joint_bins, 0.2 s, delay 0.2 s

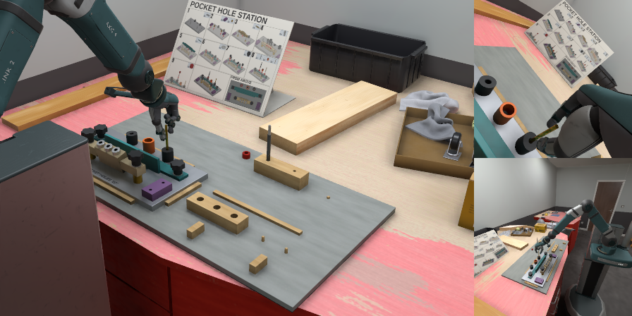R joints 79 36 106 -2 -1, 192 -589 111, 0 -6 -100, 21 -98 6, 9, tips 15 29 124, 15 65 126, 7 43 71. Torso joints 753. Base. Camera -736 309 779, 53 -68 -50, -78 -62 1

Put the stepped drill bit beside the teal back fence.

128 124 128 132 128 30 128 126 128 128 129 127 128 128 128 128 128 128 128
